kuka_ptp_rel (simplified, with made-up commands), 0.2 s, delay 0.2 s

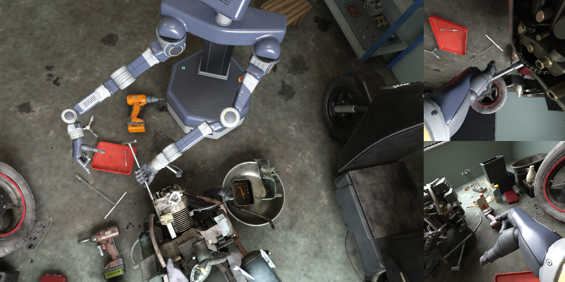R joints 56 59 -39 31 94 -67 -16, 614 -466 346, 24 78 -58, 95 -32 -2, 69, tips 15 -12 123, 15 101 125, 6 44 75, -10 40 66, -22 39 60. L joints -26 68 -73 19 79 -16 -164, 694 -254 355, 85 -53 5, 18 37 91, 0, tips 54 -100 78, 23 -47 56, 5 -45 53, -12 -42 47, -29 -42 44. Torso joints 22. Base. Camera 930 -4 1641, -38 4 -92, -16 98 11

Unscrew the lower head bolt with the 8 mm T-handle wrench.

R: GRIP(69.2)
